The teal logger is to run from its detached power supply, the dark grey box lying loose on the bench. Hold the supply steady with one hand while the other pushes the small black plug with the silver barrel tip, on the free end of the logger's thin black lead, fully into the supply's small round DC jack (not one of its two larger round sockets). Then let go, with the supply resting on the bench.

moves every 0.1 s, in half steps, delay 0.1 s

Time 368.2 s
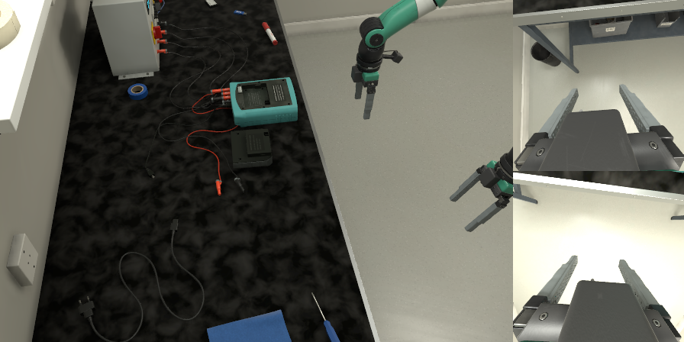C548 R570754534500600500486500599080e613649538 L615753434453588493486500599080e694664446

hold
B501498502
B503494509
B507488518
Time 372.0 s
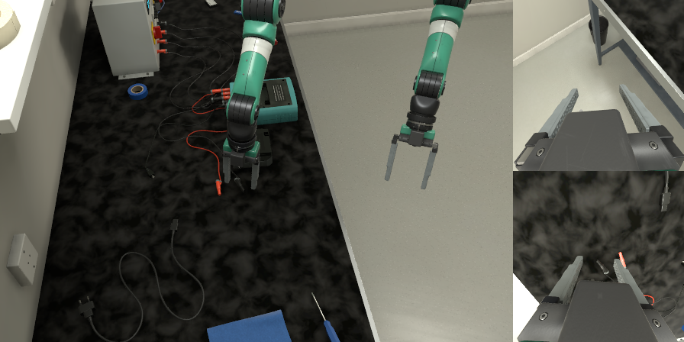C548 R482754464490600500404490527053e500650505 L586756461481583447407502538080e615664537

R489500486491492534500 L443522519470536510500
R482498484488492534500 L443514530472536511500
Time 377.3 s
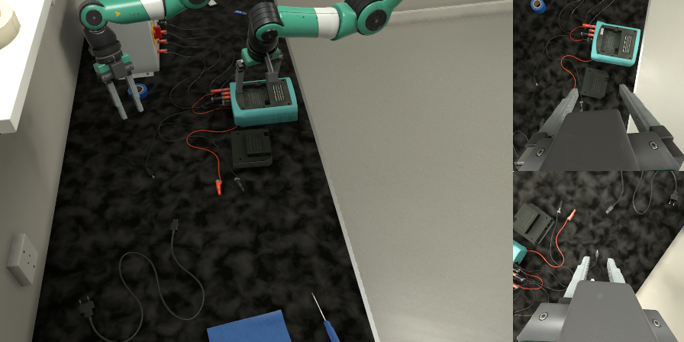C548 R416716490520594473419500441034e459651529 L494707505488592536593498537080e557655502

R500546500e500546500 L500544500e500548500
R500544500e499546499 L500544500e500548500
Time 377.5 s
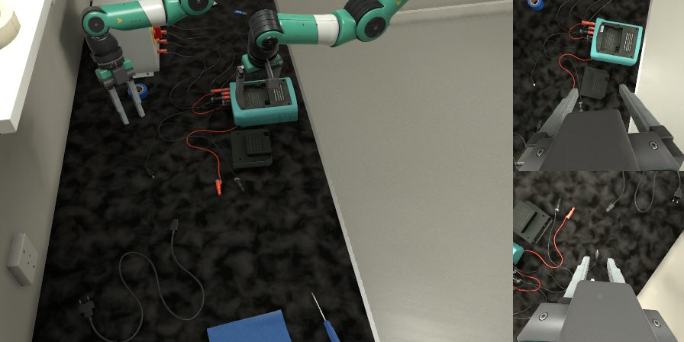C548 R416720490519594473419500441034e459655529 L494712505488592536593498537080e557659502

R500548500e499546499 L500548500e500548500
R500548500e499546499 L500548500e500548500
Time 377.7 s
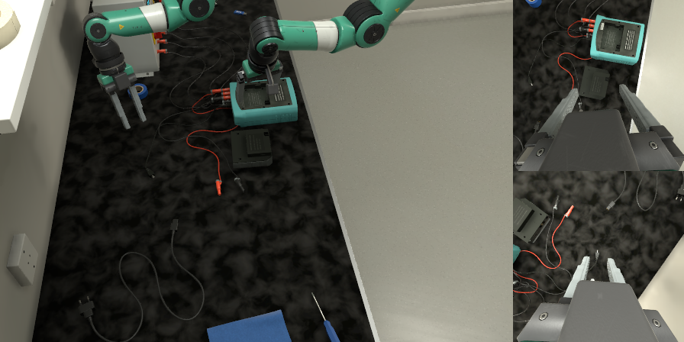C548 R416724490519594473419500441034e459659529 L494715505488592536593498537080e557663502

R500548500e499546499 L500548500e500548500
R500546500e500548500 L500546500e500548500
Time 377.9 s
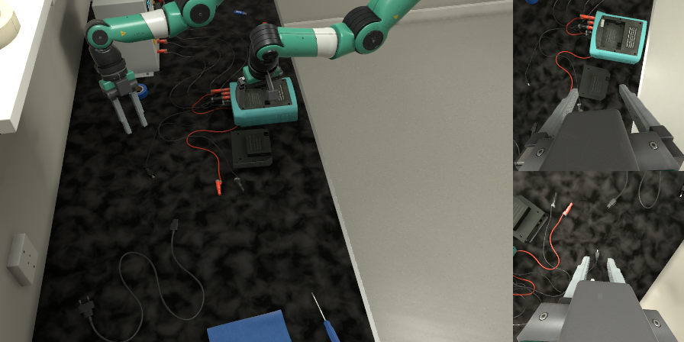C548 R416729490520594473419500441034e459663529 L494720505488592536593498537080e557667502

R500546500e500548500 L500546500e500548500
R500546500e500548500 L500546500e500548500
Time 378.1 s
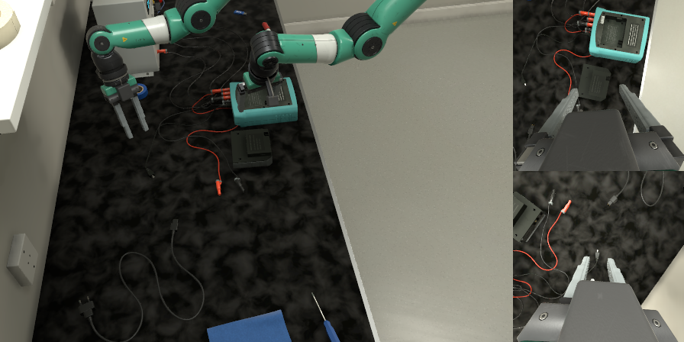C548 R416733490519594473419500441034e459667529 L494724505488592536593498537080e557671502

R500548500e499546499 L500548500e500548500
R500548500e499546499 L500548500e500548500
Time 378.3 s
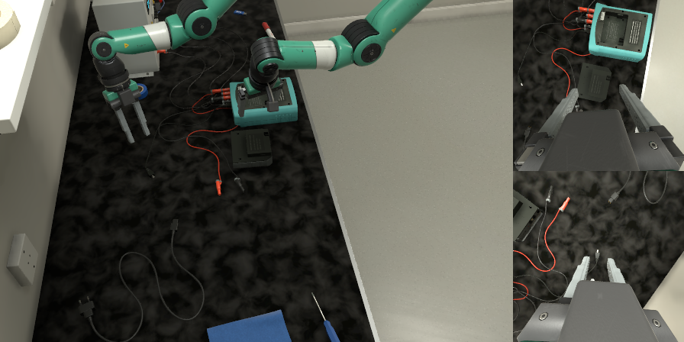C548 R416737490519594473419500441034e459671529 L494728505488592536593498537080e557676502

R500546500e499546499 L500546500e500548500
R500546500e500548500 L500546500e500548500
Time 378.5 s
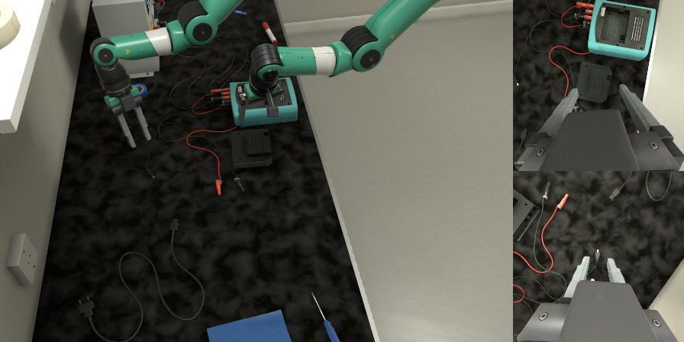C548 R416741490519594473419500441034e459675529 L494732505488592536593498537080e557680502

R500546500e500548500 L500546500e500548500
R500548500e500548500 L500548500e500548500
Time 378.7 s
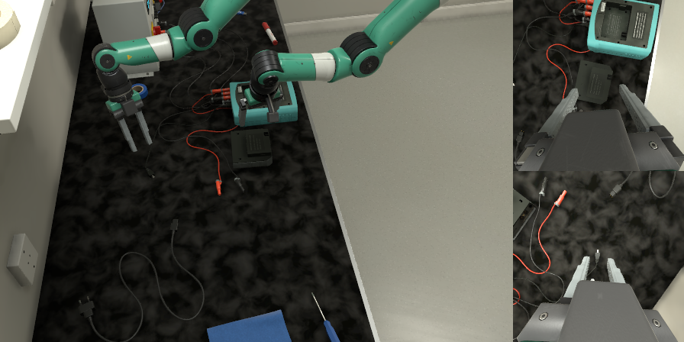C548 R416745490519594473419500441034e459680529 L494736505488592536593498537080e557684502

R500548500e499548499 L500548500e500548500
R500548500e499548499 L500548500e500548500
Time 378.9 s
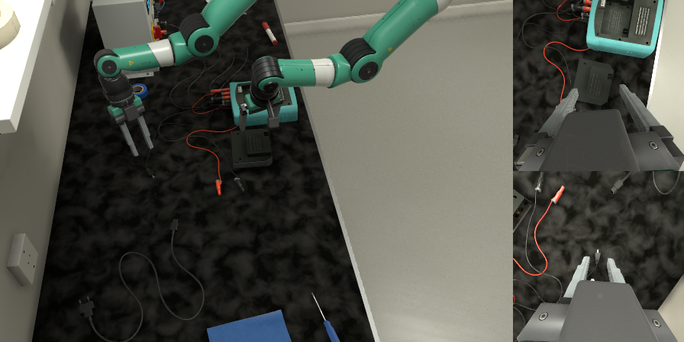C548 R416749490519594473419500441034e459684529 L494741505488592536593498537080e557688502

R500546500e500548500 L500546500e500548500
R500544500e500548500 L500544500e500548500
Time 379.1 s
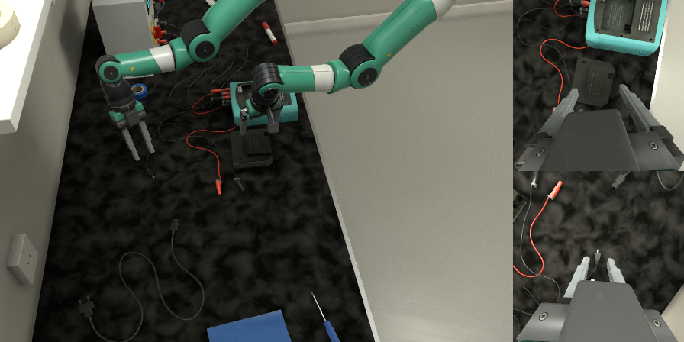C548 R416754490519594473419500441034e459688529 L494745505488592536593498537080e557692502

R500538500e500548500 L500538500e497548500
R500528500e500542500 L500528500e497540500
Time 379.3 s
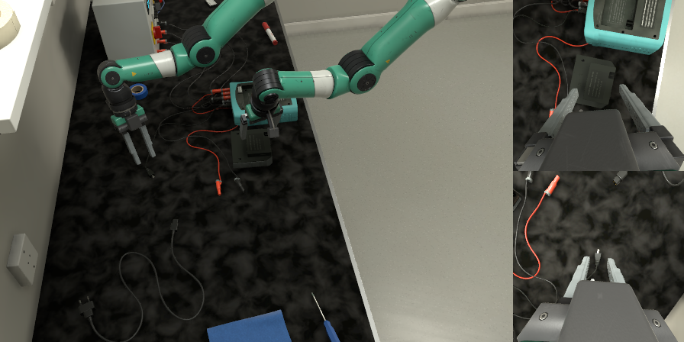C548 R416758490519594473419500441034e459692529 L494749505488592536593498537080e557697502

R500516500e500526500 Le497524500
L500506500
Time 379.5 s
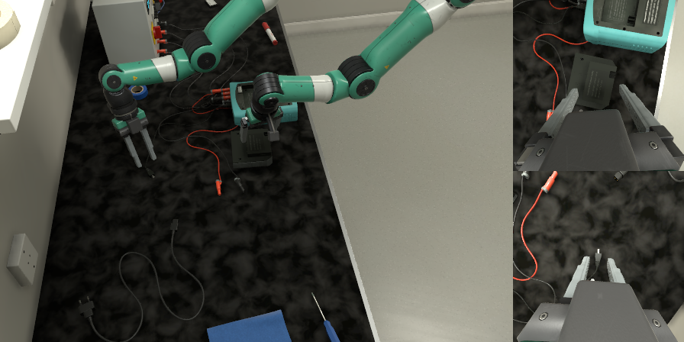C548 R416760490519594473419500441034e459697529 L494751505488593536593498537080e557701502

hold
hold
L500502500
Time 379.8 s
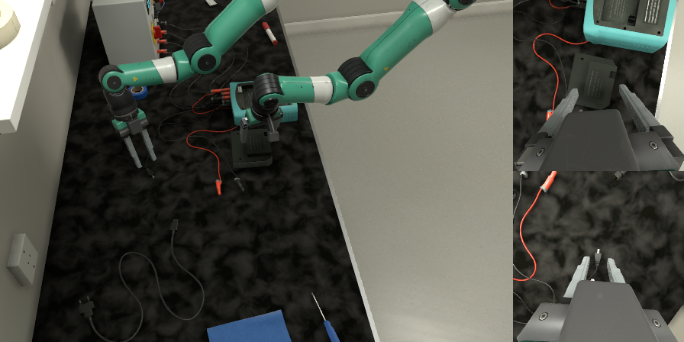C548 R416760490519594473419500441034e459698529 L494751505488592536593498537080e557702502

hold
R500502500500500500493
R500514500
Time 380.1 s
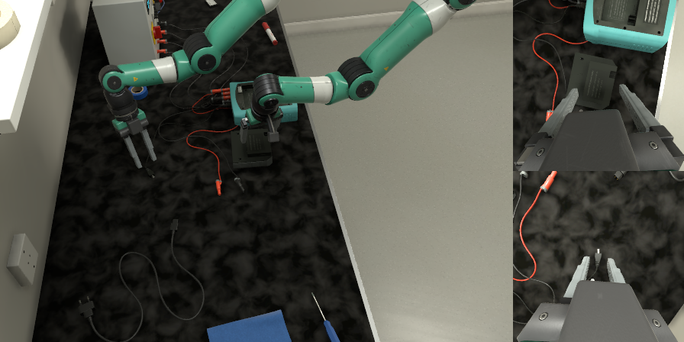C548 R416760490519594473419500441034e459698529 L494751505488592536593498537080e557702502

R501530501
R501542501
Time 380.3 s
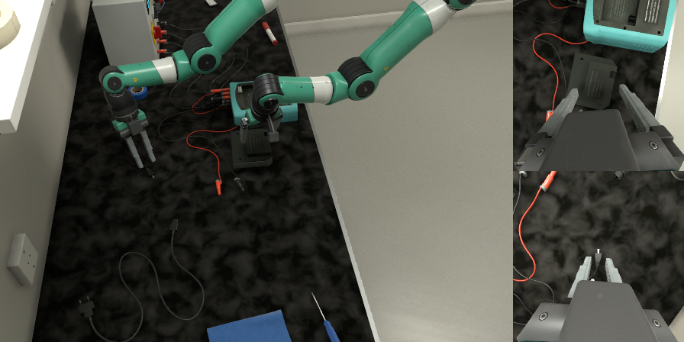C548 R416761490519594473419500441027e459698529 L494751505488592536593498537080e557702502

R501544501501502499500
R500536500
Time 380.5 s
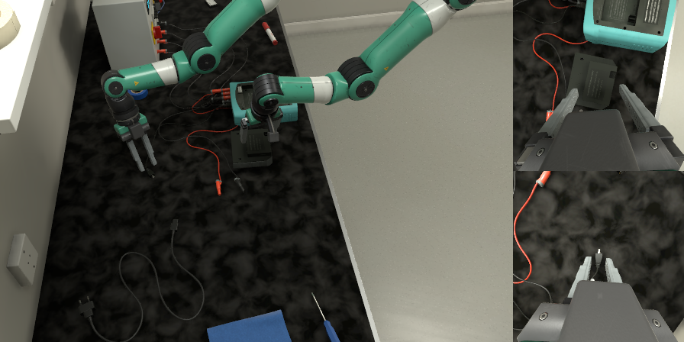C548 R416765490520594473419500441027e459698529 L494751505488592536593498537080e557702502

R500528500
R499518499
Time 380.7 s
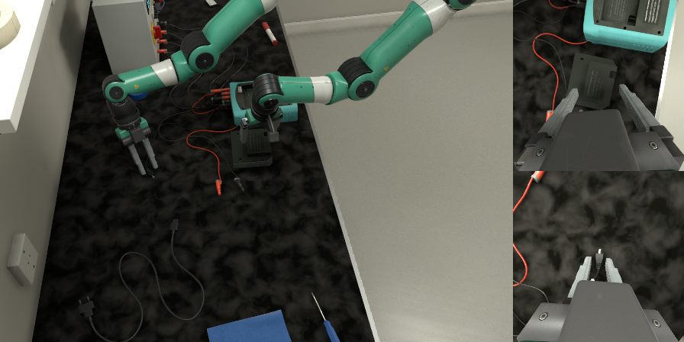C548 R416769490520594474419501441027e458696528 L494751505488592536593498537080e557702502

hold
hold
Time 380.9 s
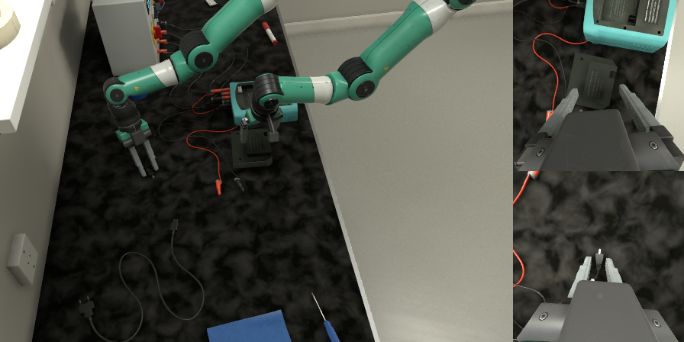C548 R416770490520594474419501441027e457696528 L494751505488592536593498537080e557702502

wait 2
R499502501
R499504501500498500493
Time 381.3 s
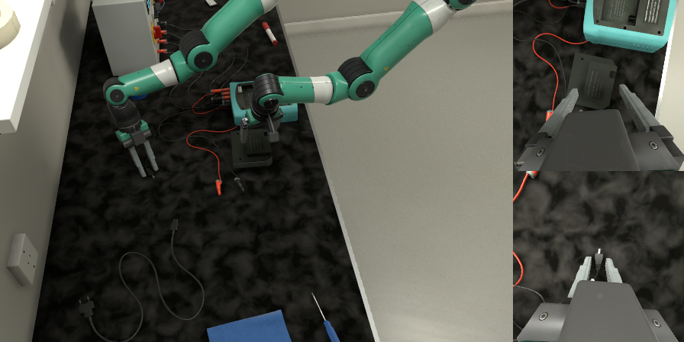C548 R416770490520594474419501441027e457695528 L494751505488592536593498537080e557702502

hold
hold
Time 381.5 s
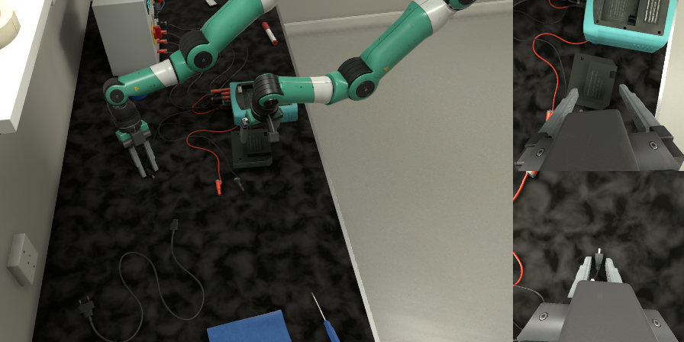C548 R416771490520594474419501441027e457695528 L494751505488592536593498537080e557702502

hold
R500500500500502500480
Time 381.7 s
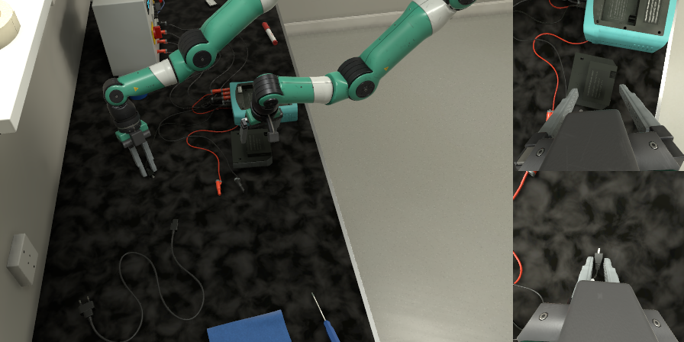C548 R416771490520594474419501441020e456694528 L494751505488592536593498537080e557702502

hold
hold
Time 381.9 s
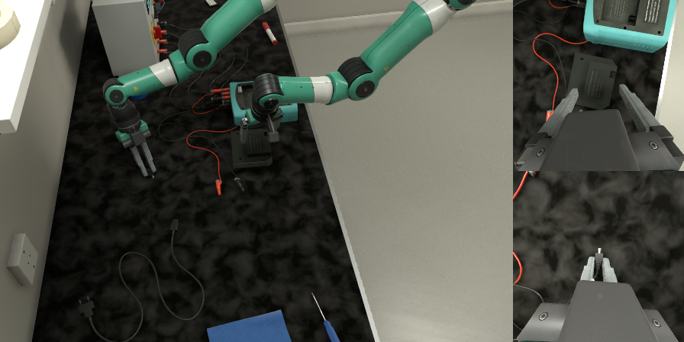C548 R416771490520594474419500441014e457695528 L494752505488592536593498537080e557702502

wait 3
R500496500 L500496500
R500482500e500484500 L500482500e500482500
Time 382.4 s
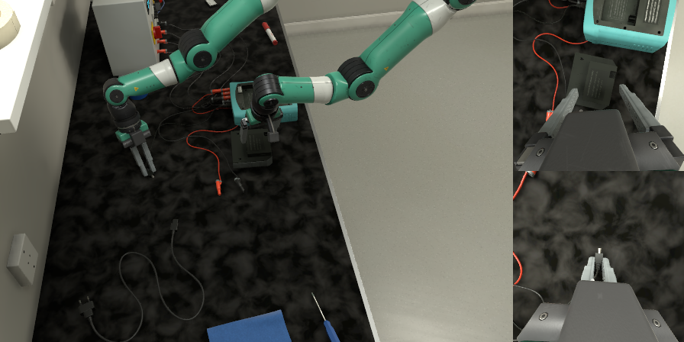C548 R416771490520594474419501441014e457695528 L494752505488592536593498537080e557702502

R500464500e500466500 L500464500e500464500
R500448500e501452501 L500448500e500450500
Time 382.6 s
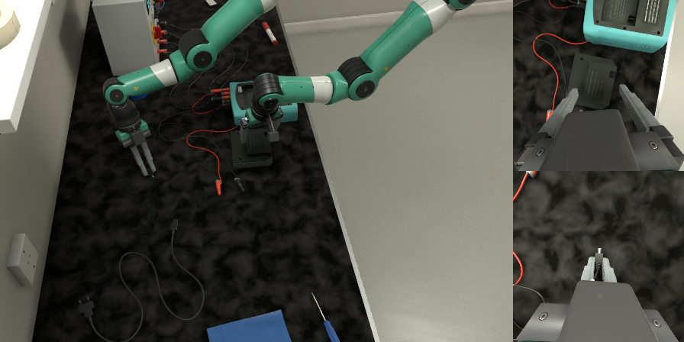C548 R416770490520594474419501441014e457695528 L494751505488592536593497537080e557701502

R500444500e501450501 L500444500e500446500
R503450500e500448500 L500448500e500448500
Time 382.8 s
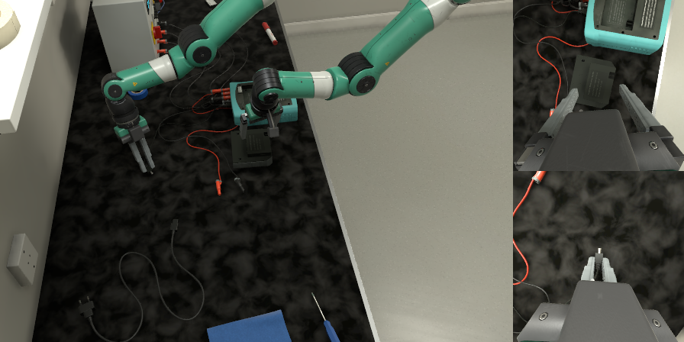C548 R416765490520594474419500441014e457690528 L494746505488592536593498537080e557697502

R503464500e497454500 L500462500e500456500
R500480500
